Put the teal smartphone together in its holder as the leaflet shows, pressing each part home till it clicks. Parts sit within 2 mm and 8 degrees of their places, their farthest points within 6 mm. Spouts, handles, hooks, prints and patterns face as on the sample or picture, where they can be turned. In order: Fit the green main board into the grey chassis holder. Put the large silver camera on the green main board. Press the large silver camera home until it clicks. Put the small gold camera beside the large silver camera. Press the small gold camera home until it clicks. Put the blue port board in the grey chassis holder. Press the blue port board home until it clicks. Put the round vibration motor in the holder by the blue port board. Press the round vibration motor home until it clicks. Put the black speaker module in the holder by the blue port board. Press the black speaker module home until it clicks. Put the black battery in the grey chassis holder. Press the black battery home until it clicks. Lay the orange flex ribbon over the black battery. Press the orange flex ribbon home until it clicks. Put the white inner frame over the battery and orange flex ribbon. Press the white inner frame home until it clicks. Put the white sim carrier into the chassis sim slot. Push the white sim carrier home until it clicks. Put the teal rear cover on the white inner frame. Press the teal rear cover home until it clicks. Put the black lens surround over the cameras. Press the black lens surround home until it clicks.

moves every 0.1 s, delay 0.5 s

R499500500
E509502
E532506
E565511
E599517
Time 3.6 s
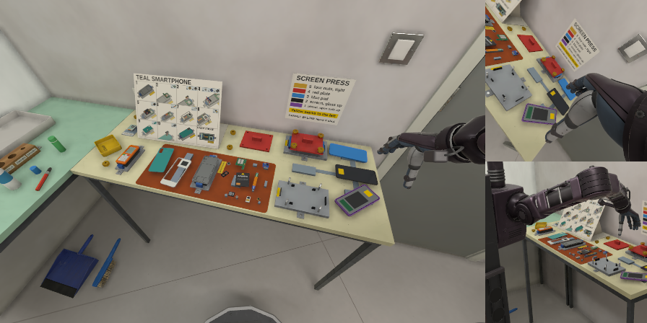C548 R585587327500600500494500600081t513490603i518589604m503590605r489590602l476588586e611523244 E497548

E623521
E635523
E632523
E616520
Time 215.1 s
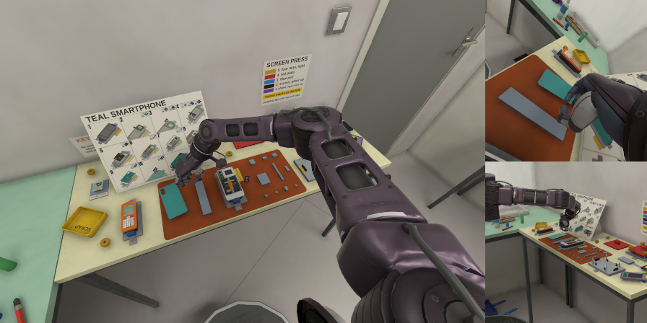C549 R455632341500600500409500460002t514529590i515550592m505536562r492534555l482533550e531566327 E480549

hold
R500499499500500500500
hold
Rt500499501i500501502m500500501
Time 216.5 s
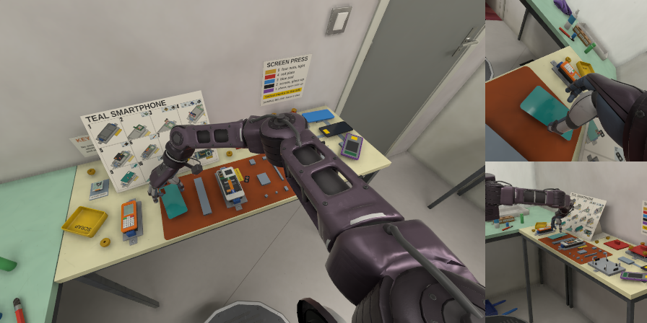C549 R444632335500600500413500450067t515497605i517585605m504570605r492534555l482533550e520568325 E480549

hold
hold
hold
hold
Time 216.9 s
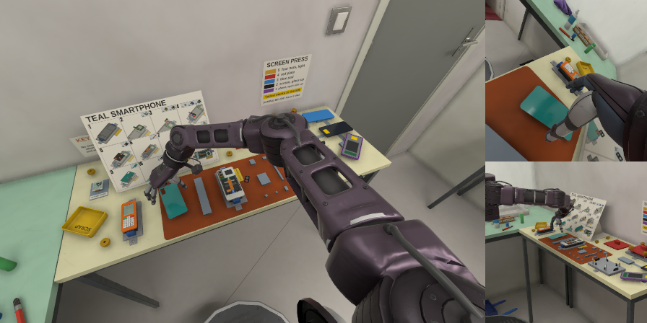C549 R444632335500600500413500450081t513490603i520590604m505589605r492534555l482533550e520568325 E480549

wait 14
R499506500t500507501i500496501m500494500
R499512500t500508501i500495501
R499517500i500494501m500494500
R499518500t500504501i500498501m500499501
R499516499t500507501i500496500m500496500r499500499l500500499
R499510499t499500500i500498500m500498500r499500500l501500500
R500505499t500499500l501500500
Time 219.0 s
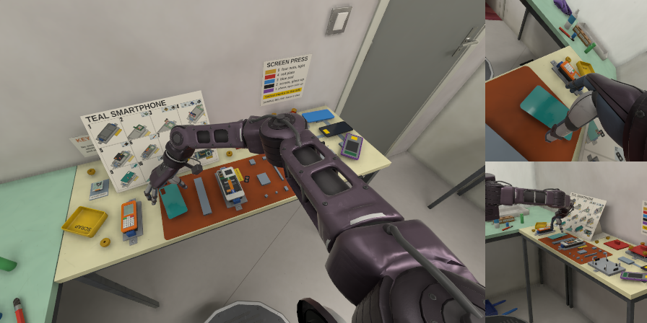C549 R444634336500600500413500451081t513493604i520587605m505587605r492534555l482533550e520570324 E480549

Rr500500501
Rt500498500
hold
Rt500504500i500496500m500495500
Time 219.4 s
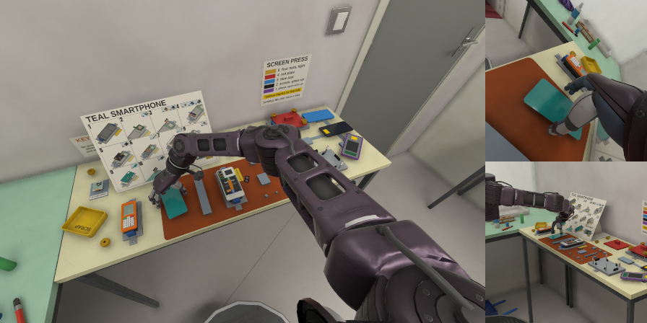C549 R444641336500600500413500450072t513499605i520583606m505583605r492534555l482533550e518574323 E480549

hold
Rm500495500
Rt500503500i500497500m500496500
Rt500504500i500497500
Ri500497500
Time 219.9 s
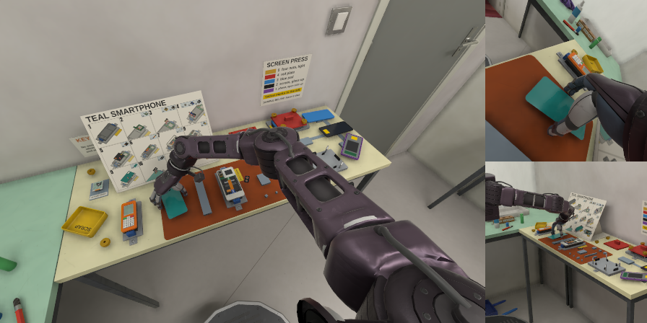C549 R444642336500600500413500450071t513497605i520581606m505581605r492534555l483533550e518575323 E480549

Rt500501500i500501500m500498500
Rt500503500i500499500m500497500r500500498l500500498
hold
Rt500504500r500500497l500500498
Ri500499500m500497500l500500498
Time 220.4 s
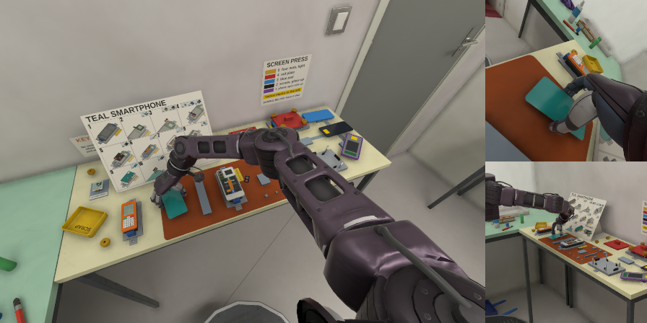C549 R444642336500600500413500450059t513504605i520575606m505574605r492534555l483533550e518575323 E480549

Ri500499500r500501498
Rt500504500i500498500l500501499
Rl500501499
Rm500497500
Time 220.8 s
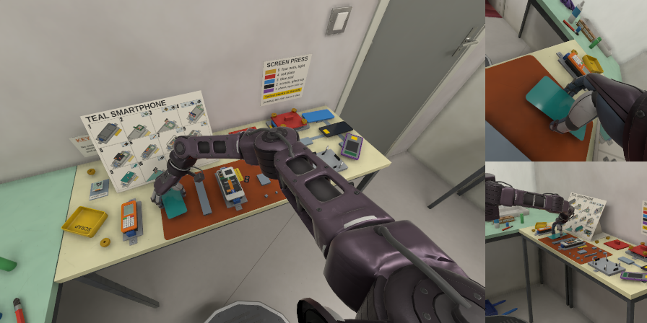C549 R444642336500600500413500450056t513505605i520575606m505573605r492534554l482533549e518575323 E480549

Rr500500499
hold
R499499499
R499496499
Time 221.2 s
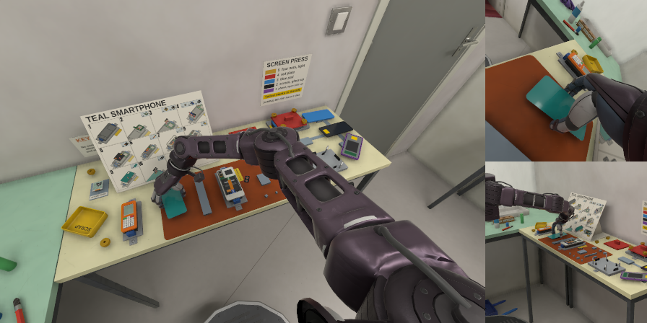C549 R444642336500600500413500450055t513505605i520574606m505572605r492534552l482533547e518575323 E480549

R499491499t499502500m500499500r500500501
R500484499i500499500l501500501
R502477500t500501500e506483506
R509473502499500500500r500500501
